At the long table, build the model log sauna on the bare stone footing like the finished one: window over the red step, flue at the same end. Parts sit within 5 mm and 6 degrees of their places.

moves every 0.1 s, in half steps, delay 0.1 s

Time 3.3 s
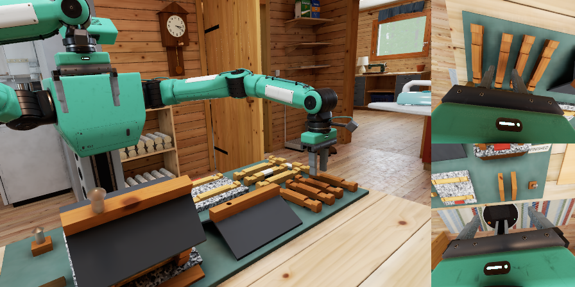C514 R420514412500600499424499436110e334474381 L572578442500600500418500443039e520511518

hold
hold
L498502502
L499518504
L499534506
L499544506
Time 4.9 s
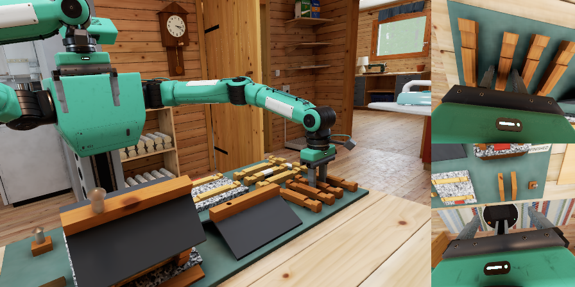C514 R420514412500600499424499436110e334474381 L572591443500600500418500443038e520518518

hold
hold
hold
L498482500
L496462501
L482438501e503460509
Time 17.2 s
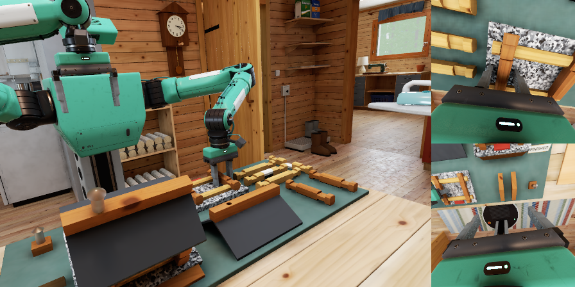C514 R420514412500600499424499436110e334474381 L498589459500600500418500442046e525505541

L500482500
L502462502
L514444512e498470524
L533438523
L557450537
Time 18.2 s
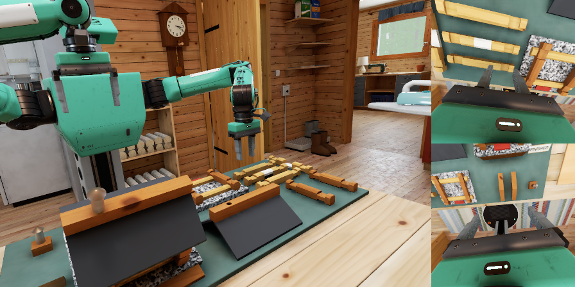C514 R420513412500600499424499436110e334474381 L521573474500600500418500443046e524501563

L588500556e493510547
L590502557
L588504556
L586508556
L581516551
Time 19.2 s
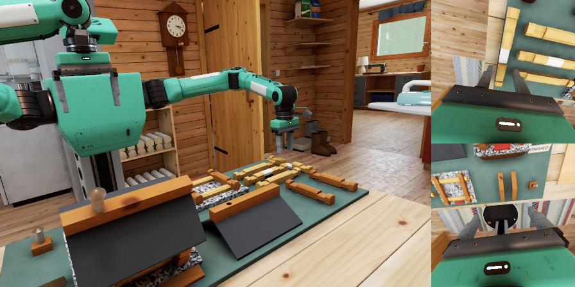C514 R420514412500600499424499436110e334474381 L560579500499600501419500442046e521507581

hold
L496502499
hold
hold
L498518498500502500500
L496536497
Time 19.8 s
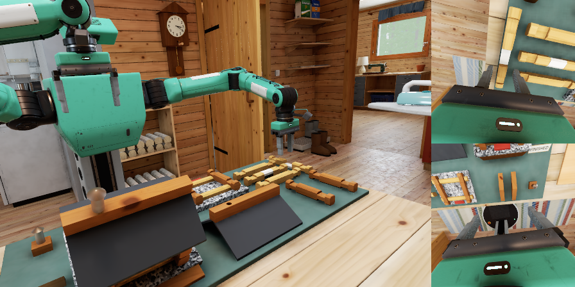C514 R420514412500600499424499436110e334474381 L560580499500600501419500442046e521508581

L496548497
L498546498
L498540500
L498530502
L498518502
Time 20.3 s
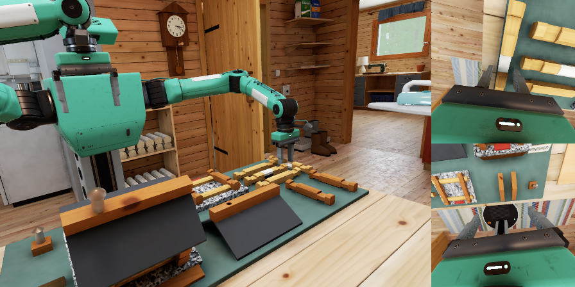C514 R420514412500600499424499436110e334474381 L560591499500600501418500443046e522511579

L498510502
hold
L498500500
L498498500500500500460
L498498500500500500460
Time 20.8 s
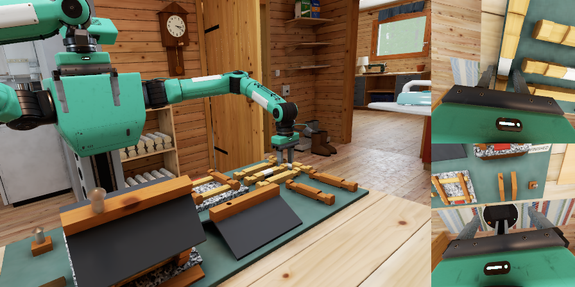C514 R420514412500600499424499436110e334474381 L560594499500600501418500443046e522511578

L498500500500500500460
L498500500500500500476
hold
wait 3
L498482502500502500500e500490498
L498460502500504500500e497480504
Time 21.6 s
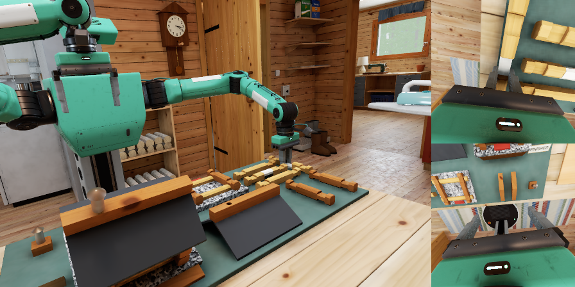C514 R420514412500600499424499436110e334474381 L560594499499600501418500443023e522511578

L496434497500512500500
L495416493500522500500
L496400487500530500500
L495398479500532500500
L491398468500532500500e502464474
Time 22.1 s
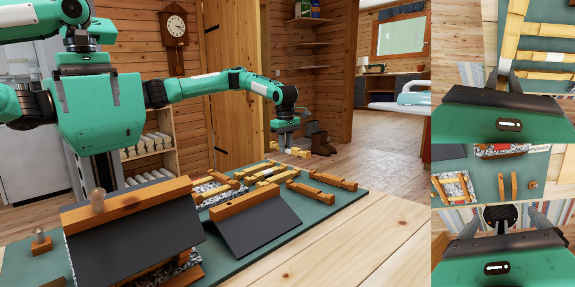C514 R420514412500600499424499436110e334474381 L560575498499600501410500456023e521506580

L486402459500530500500
L482406449500530498500
L477416442500532500500
L468424430500532500500
L461438425500532500500e501460429
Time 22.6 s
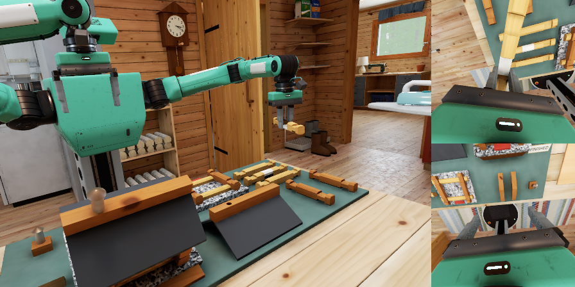C514 R420514412500600499424499436110e334474381 L557550486500600500401500484023e522498571

L450454421500532498500e499464429
L440468420500530500500e497472429
L429486424500530500500e496480433
L422502431498532500500e497490441
L416518442498532500500e498496451
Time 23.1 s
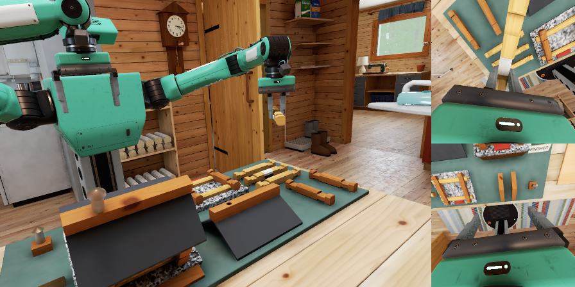C514 R420514412500600499424499436110e334474381 L543538464500600501401500513023e522489553

L408530453500532500500
L406538467500532500500
L406546481500530500500
L406550493500530502500e501510482
L407554502500532502500e501508484
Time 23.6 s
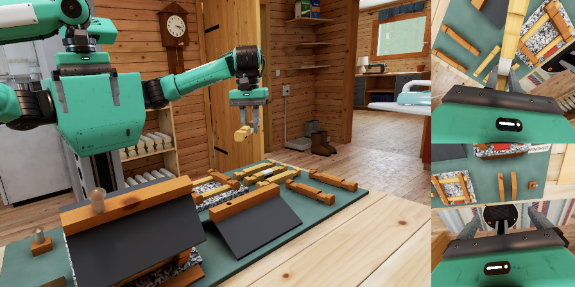C514 R420514412500600499424499436110e334474381 L520546452501600501409501542023e522491544

L409556510500532502500
L410558518500532500500
L413558525500530500500
L418560532500530500500
L426558535500530502500e503516494
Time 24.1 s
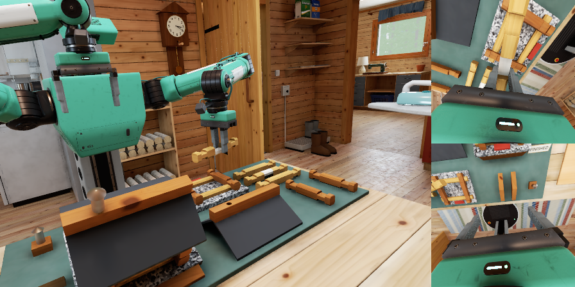C514 R420514412500600499424499436110e334474381 L496561455501600501425500566023e523495541

L434554534500528502500
L454546525500520500500
L469538517500514500500
L484526510
L495514505500502500500
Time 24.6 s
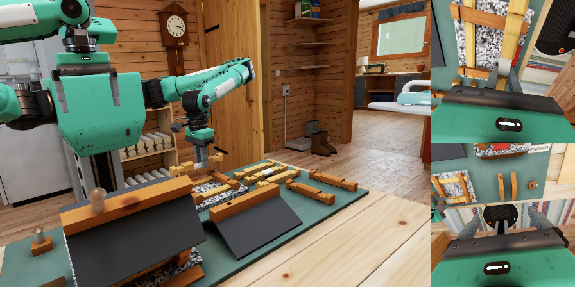C514 R420514412500600499424499436110e334474381 L481575461501600500442500581023e524499540

L500506502
hold
hold
hold
hold
L500516502500502502500
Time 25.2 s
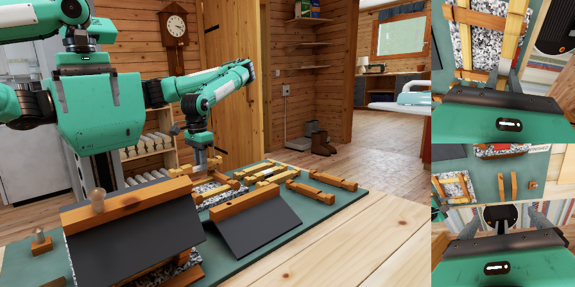C514 R420514412500600499424499436110e334474381 L480577462501600500442500582023e524500539

L498530502
L498534502
L498528500
L498522500
L498518502
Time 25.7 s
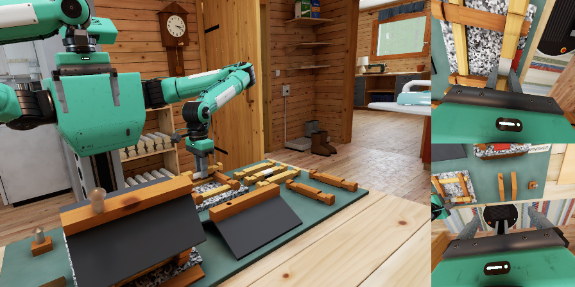C514 R420514412500600499424499436110e334474381 L480583462500600500443500582023e524504539

L500514502
L500508502500500500523
hold
L498502502
hold
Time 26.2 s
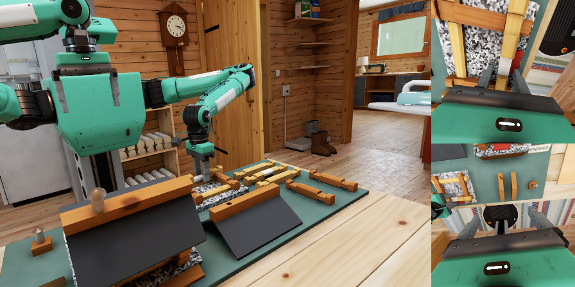C514 R420514412500600499424499436110e334474381 L480586462500600501443499582046e524505538

hold
hold
L500484500e498484500
L502464502
L507444505
L519436511
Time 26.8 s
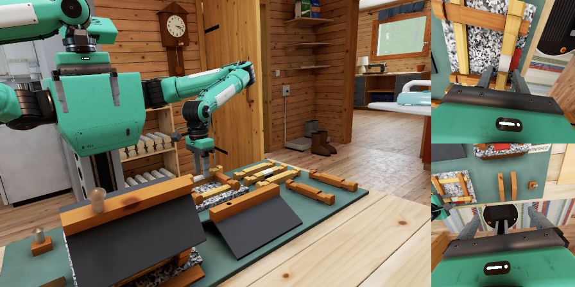C514 R420514412500600499424499436110e334473381 L480580462500600501443499582046e524503539

L545444523
L569464535e503492569
L583482539e502500575
L585494542e501506573
L585504542
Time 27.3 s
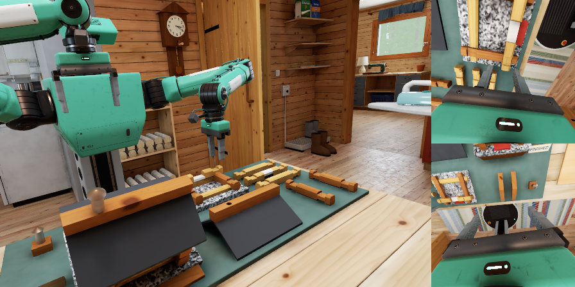C514 R420514412500600499424499436110e334474381 L496570470499600500443499582046e525499554

L587508542
L587516542
L583518539
L575524536500498498500e494510536
L566528533
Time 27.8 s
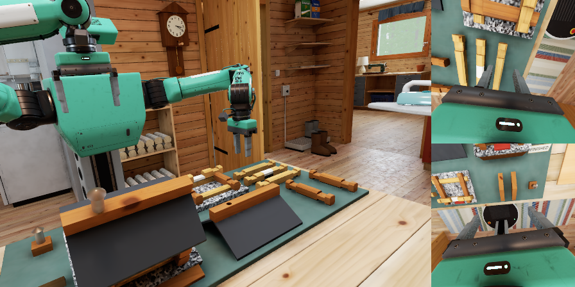C514 R420514412500600499424499436110e334474381 L519573481499600500443499582046e523505571

L549528524
L528526515
L511522506
L502514502
hold
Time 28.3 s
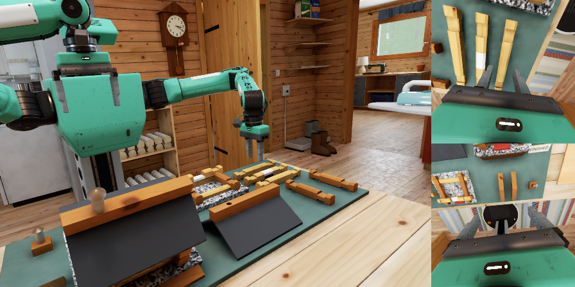C514 R420514412500600499424499436110e334474382 L528580486500600501442499582046e523507576

hold
hold
L496518499
L496536499
L496546501
L498546500
